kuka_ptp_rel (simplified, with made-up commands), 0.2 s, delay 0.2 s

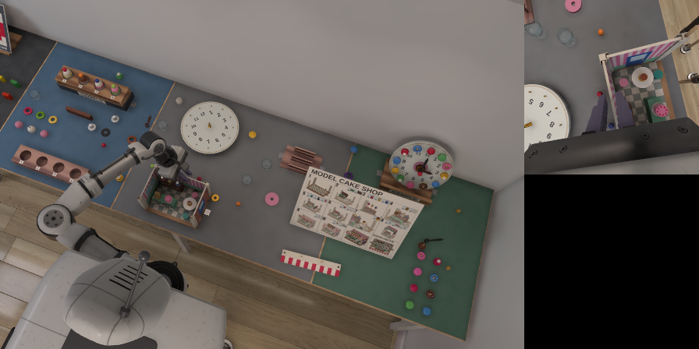R joints -85 99 94 113 -119 -73 -112, 637 131 134, 0 -40 -91, -100 1 0, 15. Torso joints 648. Base. Camera 185 -263 1643, 34 9 -94, 34 -94 3

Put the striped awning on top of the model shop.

PTP_REL {A1 4.62, A2 1.04, A3 -1.25, A4 3.36, A5 0.30, A6 -0.48, A7 -0.95}
GRIP(55.4)
